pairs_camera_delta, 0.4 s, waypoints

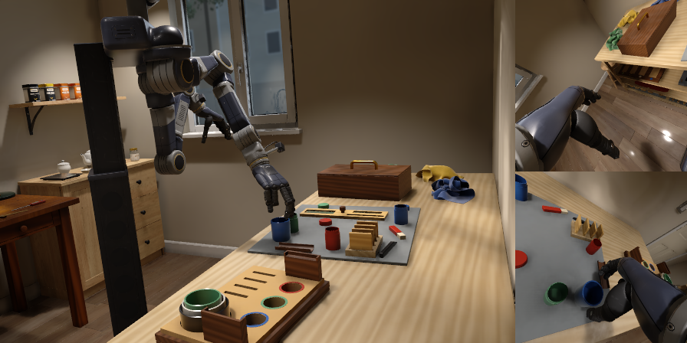R 63 113 1236, 9 98 17, 57 9 -82, 70, tips 15 4 125, 24 89 126, 7 89 125, -10 40 66, -21 39 60. L -170 -136 1768, 9 98 18, -84 17 -52, 96, tips 15 12 123, 21 -106 124, 4 -106 125, -13 -107 122, -28 -104 102. Base. Camera 432, -9 -98 -18

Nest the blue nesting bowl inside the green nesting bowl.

R: position x=+1 y=+7 z=+0 grip=+1 thumb thumb_x=+0 thumb_y=+0 thumb_z=+0 index index_x=+0 index_y=-1 index_z=+0 middle middle_x=+0 middle_y=+0 middle_z=+0 ring ring_x=+0 ring_y=+0 ring_z=+0 little little_x=+0 little_y=+0 little_z=+0 | L: position x=+0 y=+0 z=+0 | base forward=+0 left=+0 turn_left=+0.0
